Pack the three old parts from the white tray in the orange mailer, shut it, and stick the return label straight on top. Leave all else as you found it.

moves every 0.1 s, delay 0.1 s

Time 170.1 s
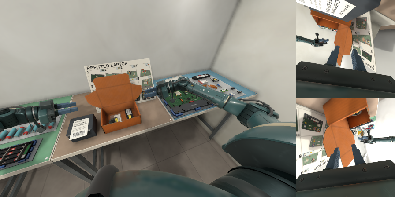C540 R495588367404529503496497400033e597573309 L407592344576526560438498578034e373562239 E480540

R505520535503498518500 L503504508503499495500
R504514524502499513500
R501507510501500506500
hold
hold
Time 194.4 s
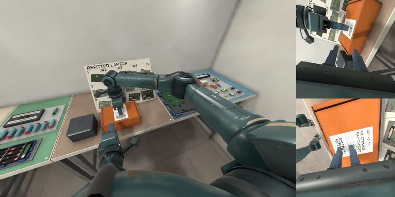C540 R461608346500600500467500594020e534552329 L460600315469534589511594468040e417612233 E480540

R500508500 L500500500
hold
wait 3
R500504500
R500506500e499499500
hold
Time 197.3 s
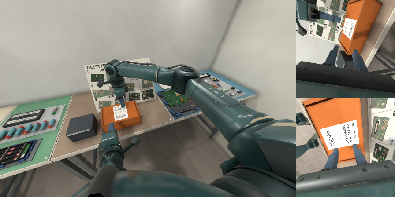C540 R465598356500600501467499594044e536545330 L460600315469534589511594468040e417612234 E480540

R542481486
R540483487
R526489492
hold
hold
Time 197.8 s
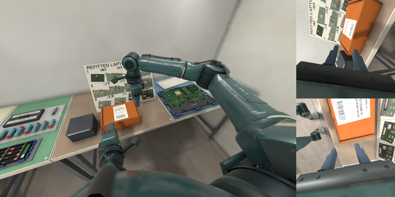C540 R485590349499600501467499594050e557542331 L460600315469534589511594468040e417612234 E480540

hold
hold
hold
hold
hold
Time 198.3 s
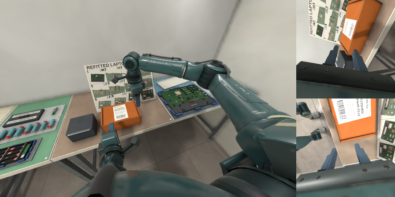C540 R485590349500600500467500594050e558542331 L460600315469534589511594468040e417612234 E480540

hold
hold
hold
hold
hold
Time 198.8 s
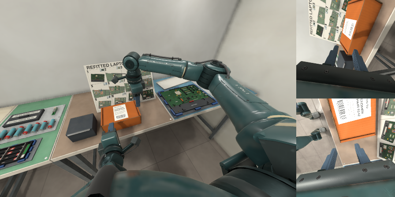C540 R485590349500600500467500594050e558542331 L460600315469534589511594468040e417612234 E480540

done
